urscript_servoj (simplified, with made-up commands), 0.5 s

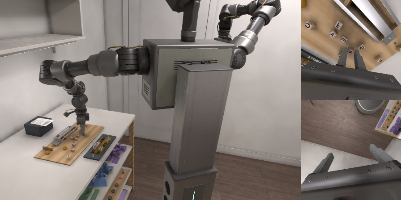R joints -18 135 23 113 -70 38 136, 419 -447 491, 0 0 -100, 0 100 0, 110. L joints 67 62 -106 93 -54 -12 25, 412 475 40, 0 0 -100, 100 -7 0, 21. Torso joints 866. Base. Camera -763 423 742, 87 -29 -39, -29 -95 4
right: servoj([-0.3090, 2.3513, 0.4051, 1.9696, -1.2196, 0.6597, 2.3766])
right: rq_move(0)
left: servoj([1.1700, 1.0801, -1.8517, 1.6259, -0.9390, -0.2151, 0.4292])
left: rq_move(206)
set_torso([0.866])
set_base([0.000, 0.000, 0.0000])

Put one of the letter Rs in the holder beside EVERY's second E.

left: servoj([1.1483, 1.0662, -1.8533, 1.5972, -0.9155, -0.2132, 0.4171])
left: rq_move(224)
set_base([0.000, 0.000, 0.0002])
